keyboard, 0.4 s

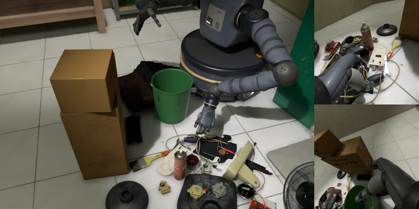R -56 594 1212, 17 57 -80, -97 25 -3, 96, tips 15 -12 123, 21 106 124, 4 106 125, -13 107 122, -28 104 102. L 175 970 869, -34 94 3, 10 0 99, 35, tips 15 -12 124, 15 -81 126, 6 -44 74, -10 -40 66, -22 -39 60. Camera 1064, -1 67 74, 100 2 0

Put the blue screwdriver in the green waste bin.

L> f4 w2 x1
